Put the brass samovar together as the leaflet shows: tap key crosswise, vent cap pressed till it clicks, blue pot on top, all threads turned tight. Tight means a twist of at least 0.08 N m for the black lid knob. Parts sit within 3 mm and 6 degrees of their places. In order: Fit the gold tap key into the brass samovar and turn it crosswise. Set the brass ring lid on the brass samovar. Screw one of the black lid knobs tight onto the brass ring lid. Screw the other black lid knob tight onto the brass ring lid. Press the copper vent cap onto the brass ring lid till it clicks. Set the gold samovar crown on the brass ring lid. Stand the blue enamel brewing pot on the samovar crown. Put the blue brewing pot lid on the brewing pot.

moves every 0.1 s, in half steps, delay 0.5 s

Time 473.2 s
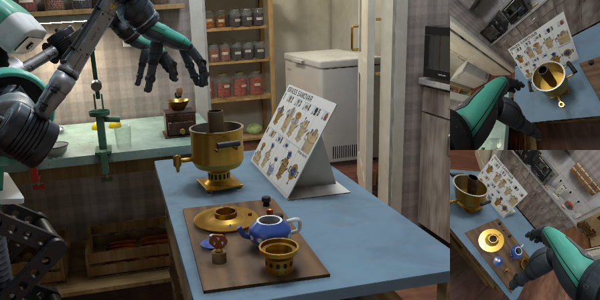C515 R473540536500600499587501549096t515488623i521606624m504606625r487607622l472604602e409554488 L449553647500600501413500450096t515512623i521394624m504394625r487393622l472396602e371525697

hold
B500498500
B500493499
R500500498 B501485498
B501478497
B502471496
B502465495
L500498498 B502458495
B502453494
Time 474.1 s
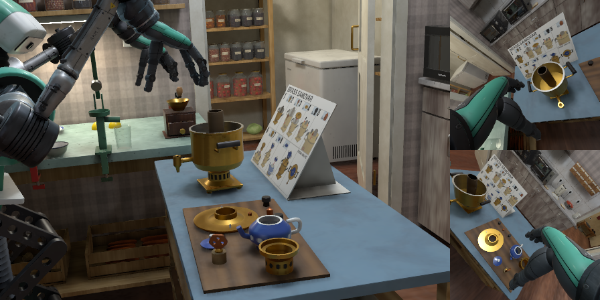C515 R474539534500600499587500549096t515488623i521606624m504606625r487607622l472604602e410554485 L450553645500600500413500450096t515512623i521394624m504394625r487393622l472396602e373525694

B503449493
B503446493
B503442493
B503440492
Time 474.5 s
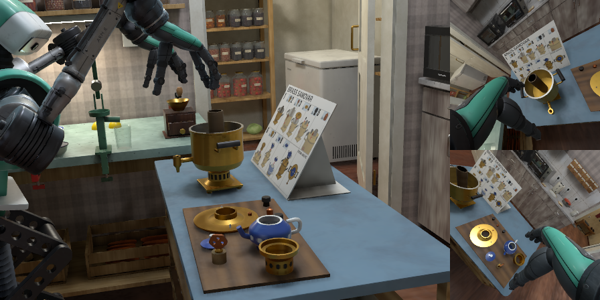C515 R482540520500600499588501548096t515488623i521606624m504606625r487607622l472604602e416554472 L459553631500600500412500452096t515512623i521394624m504394625r487393622l472396602e383525681

B503439492
B503440492
B503441492
B502443493
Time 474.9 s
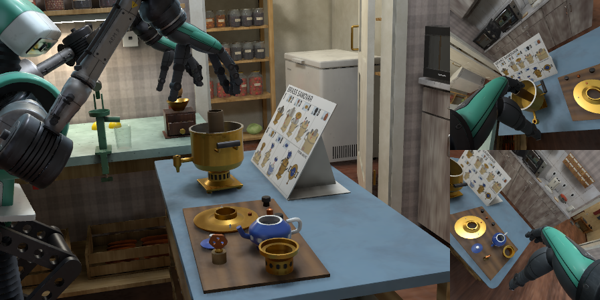C515 R493540497500600499589501546096t515488623i521606624m504606625r487607622l472604602e426554451 L472553609500600501411500453096t515512623i521394624m504394625r487393622l472396602e397525661

B502446493
B503450493
B503454494
B502459495
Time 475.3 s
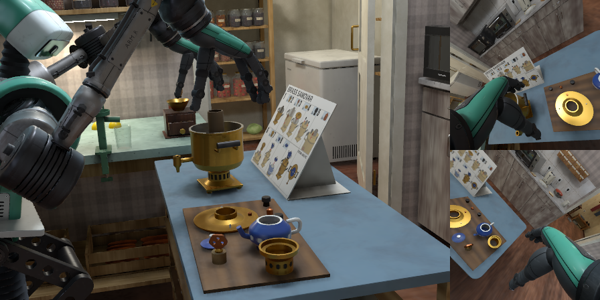C515 R504540471500600500590501544096t515488623i521606624m504606625r487607622l472604602e437554427 L487553583500600501410500456096t515512623i521394624m504394625r487393622l472396602e412525638

B501465496
B501472496
B501479497
B501487498
